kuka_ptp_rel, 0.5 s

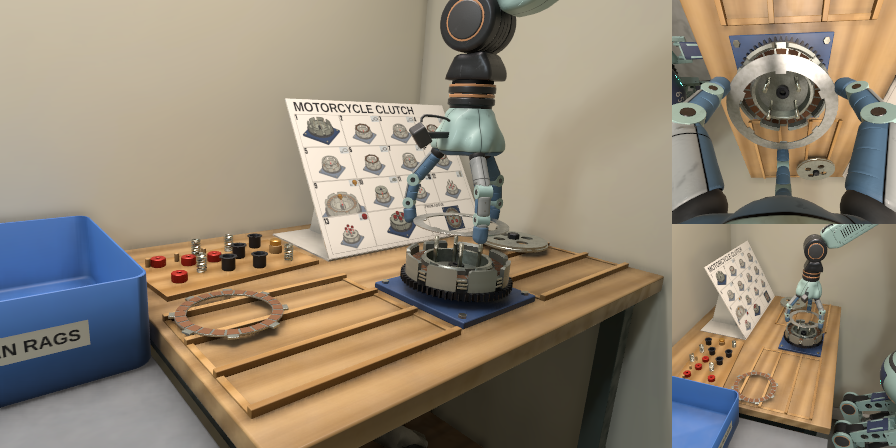R joints -18 4 113 -5 53 44, 372 119 112, -1 -1 -100, 92 -39 0, 123, tips 0 -72 147, 60 33 147, -60 33 147. Torso joints 166. Base. Camera -110 584 258, 85 -47 -24, -48 -88 4

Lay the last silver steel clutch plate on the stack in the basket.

PTP_REL {A1 0.50, A2 0.89, A3 0.91, A4 0.63, A5 -1.80, A6 -1.24}
GRIP(108.8)
SET_index({index_x 1.2, index_y -2.1, index_z -0.1})
